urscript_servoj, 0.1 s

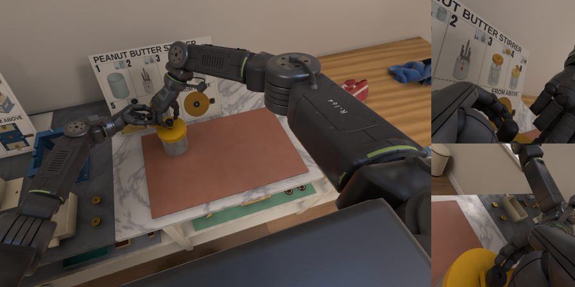R joints 77 12 -93 50 122 -70 -84, 561 -1 168, 0 0 -100, -39 92 0, 27, tips 13 19 104, 20 58 105, 5 59 105, -8 34 56, -18 33 50. L joints 38 22 -38 57 119 -53 -10, 592 53 167, -29 -92 -26, -95 30 0, 23, tips 13 -22 104, 20 -57 106, 5 -57 105, -8 -34 55, -18 -33 50. Torso joints 881. Base. Head -17 57. Camera 123 -20 677, 52 -16 -84, -29 -96 0
servoj([1.3516, 0.2062, -1.6294, 0.8794, 2.1280, -1.2213, -1.4718]) # right
rq_move(168) # right
set_thumb([0.013, 0.019, 0.104]) # right
set_index([0.020, 0.058, 0.105]) # right
set_middle([0.005, 0.059, 0.105]) # right
set_ring([-0.008, 0.034, 0.056]) # right
set_little([-0.018, 0.033, 0.050]) # right
servoj([0.6688, 0.3833, -0.6630, 0.9942, 2.0818, -0.9203, -0.1772]) # left
rq_move(183) # left
set_thumb([0.013, -0.022, 0.104]) # left
set_index([0.020, -0.057, 0.106]) # left
set_middle([0.005, -0.057, 0.105]) # left
set_ring([-0.008, -0.034, 0.055]) # left
set_little([-0.018, -0.033, 0.050]) # left
set_torso([0.881])
set_base([0.000, 0.000, 0.0000])
set_head([-0.2962, 0.9959])

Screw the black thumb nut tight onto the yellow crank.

servoj([1.3421, 0.1494, -1.6132, 0.7783, 2.1291, -1.3227, -1.6111]) # right
rq_move(193) # right
set_thumb([0.013, 0.023, 0.105]) # right
set_index([0.020, 0.054, 0.105]) # right
set_middle([0.005, 0.054, 0.105]) # right
set_ring([-0.008, 0.034, 0.055]) # right
set_little([-0.017, 0.033, 0.049]) # right
servoj([0.6834, 0.3733, -0.6667, 0.9733, 2.0796, -0.9348, -0.1835]) # left
rq_move(185) # left
set_thumb([0.012, -0.021, 0.105]) # left
